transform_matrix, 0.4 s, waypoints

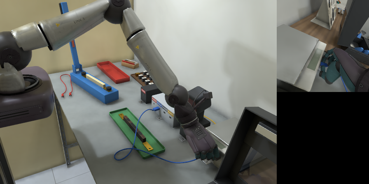R 598 -287 31, 30 8 -95, 1 -100 -9, 2, tips 15 35 106, 20 58 108, 6 46 63, -10 43 55, -22 42 51. Base. Camera 127 -726 583, 38 80 -46, 90 -43 0
matrix: 0.954 0.011 0.300 0.598 -0.015 -0.996 0.085 -0.287 0.300 -0.085 -0.950 0.031; gripper: 0.002; thumb: 0.015 0.035 0.106; index: 0.020 0.058 0.108; middle: 0.006 0.046 0.063; ring: -0.010 0.043 0.055; little: -0.022 0.042 0.051
base: 0.000 0.000 0.000

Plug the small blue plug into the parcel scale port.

matrix: 0.954 0.014 0.300 0.600 -0.012 -0.996 0.084 -0.285 0.301 -0.084 -0.950 0.032; gripper: 0.008; thumb: 0.016 0.030 0.107; index: 0.019 0.061 0.107; middle: 0.006 0.045 0.064; ring: -0.010 0.042 0.056; little: -0.021 0.041 0.051
